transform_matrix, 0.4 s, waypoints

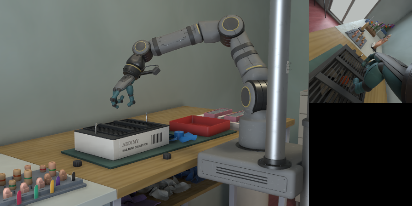R 465 198 146, 0 0 -100, 11 99 0, 26, tips 13 13 91, 13 66 91, 5 36 62. Base. Camera -517 1225 385, 63 -76 -15, -77 -63 -1
matrix: -0.994 0.113 -0.004 0.465 0.113 0.994 0.000 0.198 0.004 -0.001 -1.000 0.146; gripper: 0.026; thumb: 0.013 0.013 0.091; index: 0.013 0.066 0.091; middle: 0.005 0.036 0.062
base: 0.000 0.000 0.000

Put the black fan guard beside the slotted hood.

matrix: -1.000 0.031 0.000 0.474 0.031 1.000 0.003 0.232 0.000 0.003 -1.000 0.105; index: 0.013 0.066 0.092
